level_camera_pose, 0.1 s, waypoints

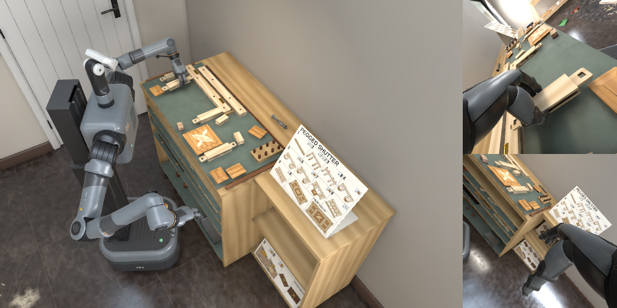R -187 1289 734, 1 100 -1, 67 0 74, 96, tips 17 -13 122, 29 106 123, 6 107 125, -18 107 121. L -308 1402 1762, 1 100 1, -59 0 81, 35, tips 17 -20 123, 26 -72 125, 6 -72 125, -14 -43 56. Base. Camera 2294, 0 76 65, 100 0 0
R453822434501600499567500574096t500500500i500500500m500500500r500500500 L423851691501600501441500581035t500500500i500500500m500500500r500500500 B500500500

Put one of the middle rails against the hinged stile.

R453822434501600500567499574096 L423851692502600500424502565021t503474493i499513497m500513496
